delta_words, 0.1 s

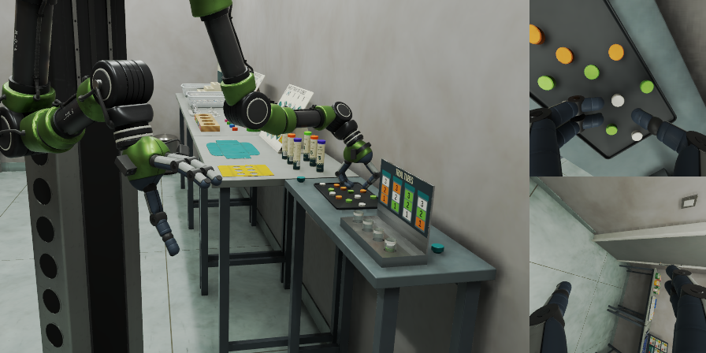R -106 254 732, 65 54 -54, 42 -84 -34, 126, tips 0 -75 146, 12 74 147, -12 74 147. L 304 450 1574, 6 100 -3, 85 -7 -52, 32, tips 0 25 129, 12 -25 131, -12 -24 131. Base. Camera 484, 1 26 97, 100 -3 0

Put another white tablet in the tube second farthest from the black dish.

R right 0i500500500m500500500 L down 10 tipaway 0 close 6t500496501i500505500m500505500 B500500500
